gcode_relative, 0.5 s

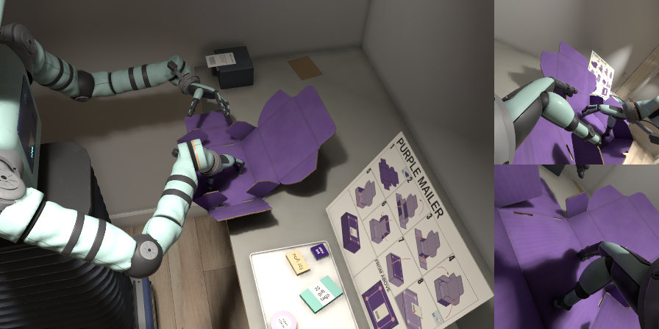R 517 5 863, 2 1 -100, 88 48 3, 81, tips 14 -9 102, 18 89 104, 3 89 105. L 502 171 961, -16 -97 -16, -99 16 -2, 81, tips 13 11 103, 18 -86 105, 4 -90 105. Base. Camera 392 -895 1956, 13 65 -75, 98 -21 0

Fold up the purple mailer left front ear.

T1 G91 G1 X0.1 Y-0.5 Z0.1 A0.0 B0.0 C0.0 S80.4
T1 M100 (middle) 0.3 1.1 0.3
T2 G91 G1 X50.4 Y-37.4 Z-2.4 A-8.3 B0.3 C2.1 S80.3
